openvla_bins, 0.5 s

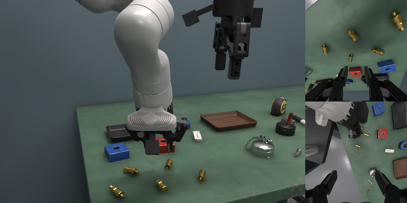R 153 -68 539, -1 95 31, -4 -31 95, 85. L 14 98 613, 8 71 70, -99 1 11, 40. Camera 367, 0 -95 -30

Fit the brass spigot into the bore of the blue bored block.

128 128 128 128 128 128 255 142 143 139 148 157 143 120
